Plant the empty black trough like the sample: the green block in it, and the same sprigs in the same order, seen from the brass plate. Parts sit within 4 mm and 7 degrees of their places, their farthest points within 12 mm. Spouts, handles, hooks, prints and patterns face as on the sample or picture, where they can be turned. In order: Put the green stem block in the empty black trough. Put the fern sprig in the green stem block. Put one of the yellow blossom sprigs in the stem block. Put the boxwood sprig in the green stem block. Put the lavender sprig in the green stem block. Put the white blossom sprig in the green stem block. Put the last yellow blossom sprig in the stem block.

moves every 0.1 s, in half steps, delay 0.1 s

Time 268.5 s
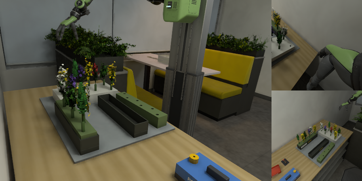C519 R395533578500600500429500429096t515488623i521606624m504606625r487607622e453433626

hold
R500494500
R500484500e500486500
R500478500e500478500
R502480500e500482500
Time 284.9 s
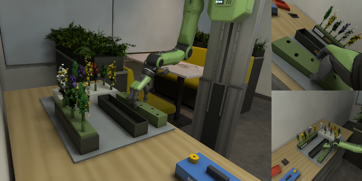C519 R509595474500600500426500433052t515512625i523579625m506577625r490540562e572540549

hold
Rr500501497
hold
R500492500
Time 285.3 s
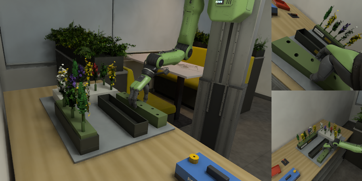C519 R509595474500600500426500433052t515511624i523578625m506577625r490541558e572540549

R500480500t500513499r500501498
R498460498
R496440497500502500500
R491426492498504502500
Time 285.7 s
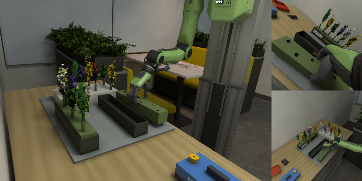C519 R509589474500600500426500433052t515511625i523578625m506577625r490542556e572540549

R483424485495504503500
R470434476493504505500
R456448465491504506500
R447470458490504508500
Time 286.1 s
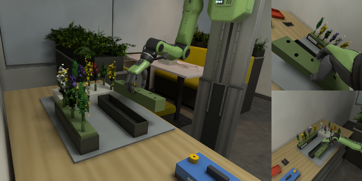C519 R504574470497600496424495435052t515511625i523578625m506577625r490542556e568539547

R440486452490504508500
R443502455493504507500
R450512462495502503500
R464516473498502502500
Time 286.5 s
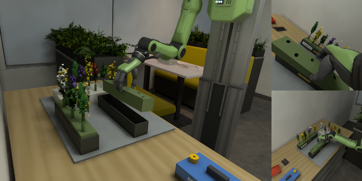C519 R492572461492599490423488438052t515511625i523578625m506577625r490542556e560538539

R482514487
R494510497
hold
hold
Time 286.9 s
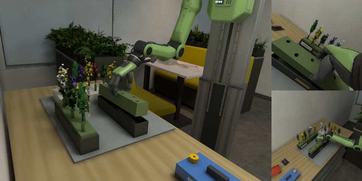C519 R488575458492599490422487438052t515511625i523578625m506577625r490542556e556537536

hold
hold
hold
R500496502498500502500
R500496502498502502500
